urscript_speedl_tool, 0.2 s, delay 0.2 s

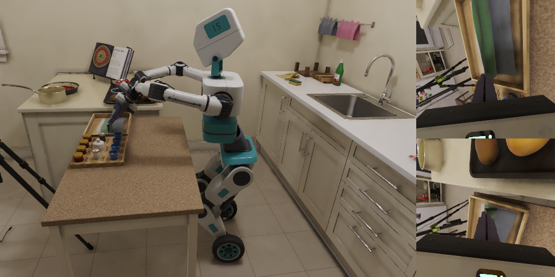R -563 651 1744, -64 76 -11, 75 65 13, 2. L -524 651 1509, -64 76 -11, 75 64 12, 2. Base. Camera 744, 2 44 90, 100 -4 0

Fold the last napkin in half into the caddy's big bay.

speedl(in_tool([-0.001, 0.058, -0.002, 0.00, 0.00, 0.00]), a=5) # right
rq_move(255) # right
speedl(in_tool([0.002, 0.056, 0.006, 0.00, 0.00, 0.00]), a=5) # left
rq_move(255) # left
set_base([0.000, 0.000, 0.00])
